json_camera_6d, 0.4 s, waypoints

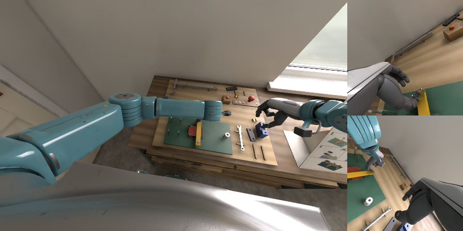R 344 16 450, 0 53 85, -18 -83 52, 19, tips 15 23 124, 15 71 126, 7 43 74. L 114 1 618, 0 54 84, 29 81 -52, 42, tips 15 -15 125, 24 -72 125, 6 -72 125. Base. Camera 588, 0 -53 -84
{"right": {"position": [0.344, 0.016, 0.450], "rotation": [-0.983, 0.156, -0.097, -0.184, -0.831, 0.524], "gripper": 0.019, "thumb": [0.015, 0.023, 0.124], "index": [0.015, 0.071, 0.126], "middle": [0.007, 0.043, 0.074]}, "left": {"position": [0.114, 0.001, 0.618], "rotation": [0.958, -0.244, 0.153, 0.288, 0.807, -0.516], "gripper": 0.042, "thumb": [0.015, -0.015, 0.125], "index": [0.024, -0.072, 0.125], "middle": [0.006, -0.072, 0.125]}, "base": [0.000, 0.000, 0.000]}

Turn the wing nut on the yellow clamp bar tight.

{"right": {"position": [0.344, 0.016, 0.450], "rotation": [-0.983, 0.157, -0.097, -0.184, -0.831, 0.525], "gripper": 0.019, "thumb": [0.015, 0.023, 0.124], "index": [0.015, 0.071, 0.126], "middle": [0.007, 0.043, 0.074]}, "left": {"position": [0.128, -0.018, 0.630], "rotation": [0.958, -0.245, 0.153, 0.288, 0.817, -0.500], "gripper": 0.034, "thumb": [0.013, -0.024, 0.124], "index": [0.024, -0.072, 0.125], "middle": [0.006, -0.072, 0.125]}, "base": [0.000, 0.000, 0.000]}
